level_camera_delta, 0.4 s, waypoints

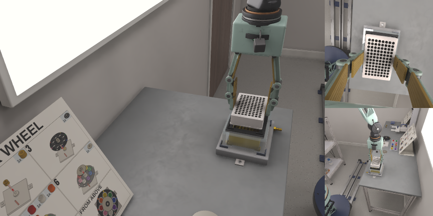R 224 468 726, 0 100 0, -93 0 38, 84. Camera 601, -3 54 84, 100 5 0

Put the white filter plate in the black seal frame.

R500514500500500500491
